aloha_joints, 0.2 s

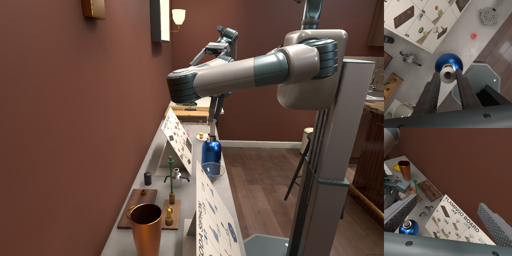R joints 52 45 -17 142 -99 88 21, 505 -151 549, 50 65 -58, 80 -59 3, 128. L joints 78 18 -85 133 -108 97 77, 415 -4 318, 14 -10 -99, -57 -82 0, 32. Torso joints 919. Base. Camera 320 1069 652, 17 -93 -34, -98 -19 2
[1.356, 0.314, -1.484, 2.320, -1.883, 1.690, 1.351, 0.25, 0.910, 0.793, -0.297, 2.479, -1.727, 1.532, 0.372, 1.00, 0.919, 0.000, 0.000, 0.000]

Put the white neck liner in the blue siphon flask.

[1.330, 0.318, -1.507, 2.314, -1.926, 1.678, 1.342, 0.17, 0.910, 0.793, -0.297, 2.479, -1.727, 1.532, 0.372, 1.00, 0.919, 0.000, 0.000, 0.000]
